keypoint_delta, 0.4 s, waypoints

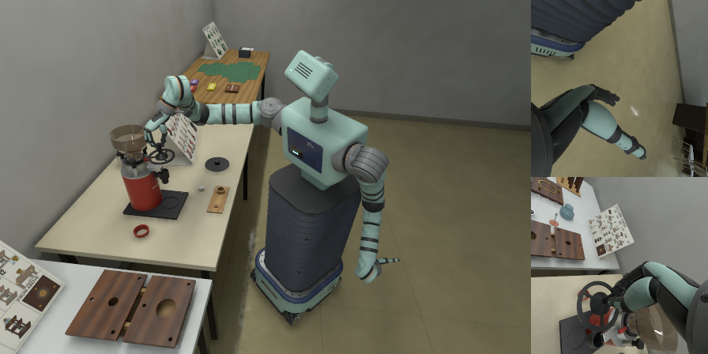R -337 527 824, 1 100 0, -83 1 -56, 6, tips 12 30 105, 17 49 106, 4 48 105. L 623 1051 767, 97 -7 22, 7 -82 -57, 81, tips 13 10 103, 18 -89 104, 3 -90 105. Base. Camera 1633, 3 62 79, 100 -5 0

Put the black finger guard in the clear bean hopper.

R402434573496499494503499505t503518493i499487495m500494497 L500500500 B500500500
